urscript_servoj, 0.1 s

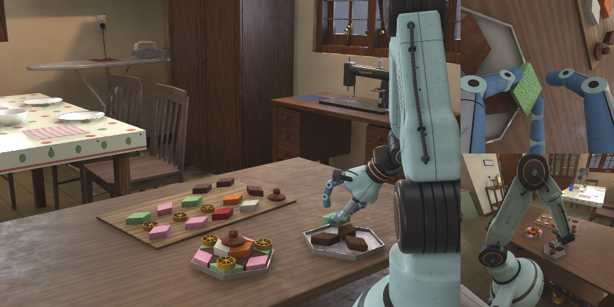R joints 153 36 130 91 41 -82, -374 -334 55, -2 -67 -74, -88 -34 33, 38, tips 0 -29 147, 18 11 144, -26 16 146. Torso joints 154. Base. Camera 846 243 551, -78 -57 -25, -59 81 -1
servoj([2.6729, 0.6203, 2.2771, 1.5804, 0.7119, -1.4276])
rq_move(187)
set_thumb([0.000, -0.029, 0.147])
set_index([0.018, 0.011, 0.144])
set_middle([-0.026, 0.016, 0.146])
set_torso([0.154])
set_base([0.000, 0.000, 0.0000])

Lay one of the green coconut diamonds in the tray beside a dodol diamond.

servoj([2.6599, 0.6133, 2.2787, 1.5859, 0.6943, -1.4029])
rq_move(213)
set_thumb([0.000, -0.023, 0.145])
set_index([0.018, 0.010, 0.144])
set_middle([-0.019, 0.008, 0.143])
set_base([0.000, 0.000, -0.0001])
